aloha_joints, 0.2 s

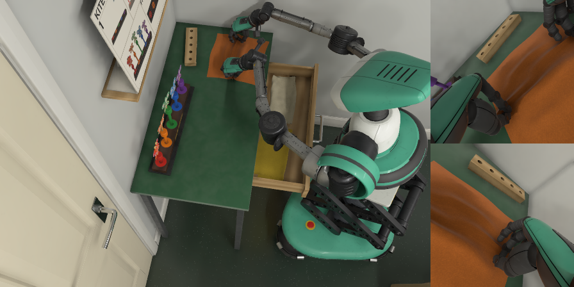R joints 81 33 -53 50 64 -56 -10, 751 -284 775, 2 -3 -100, 95 32 1, 11, tips 16 34 124, 23 75 126, 6 46 125, -10 40 66, -21 39 60. L joints 92 -8 -84 47 41 -70 71, 678 -108 774, 1 -3 -100, -99 -14 -1, 3, tips 15 -35 123, 22 -42 123, 6 -63 123, -10 -41 57, -21 -41 52. Torso joints 147. Base. Camera 131 839 2293, 26 -37 -89, -85 -53 -2
[1.605, -0.146, -1.473, 0.823, 0.719, -1.226, 1.241, 0.03, 0.015, -0.035, 0.123, 0.022, -0.042, 0.123, 0.006, -0.063, 0.123, -0.010, -0.041, 0.057, -0.021, -0.041, 0.052, 1.405, 0.568, -0.925, 0.877, 1.119, -0.984, -0.182, 0.12, 0.016, 0.034, 0.124, 0.023, 0.075, 0.126, 0.006, 0.046, 0.125, -0.010, 0.040, 0.066, -0.021, 0.039, 0.060, 0.147, 0.000, 0.000, 0.000]

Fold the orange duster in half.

[1.605, -0.149, -1.472, 0.816, 0.719, -1.224, 1.238, 0.00, 0.017, -0.043, 0.120, 0.021, -0.040, 0.121, 0.006, -0.061, 0.123, -0.011, -0.042, 0.057, -0.021, -0.042, 0.051, 1.406, 0.564, -0.926, 0.869, 1.119, -0.983, -0.186, 0.09, 0.015, 0.038, 0.124, 0.023, 0.076, 0.126, 0.006, 0.046, 0.126, -0.010, 0.040, 0.066, -0.022, 0.039, 0.060, 0.147, 0.000, 0.000, 0.000]
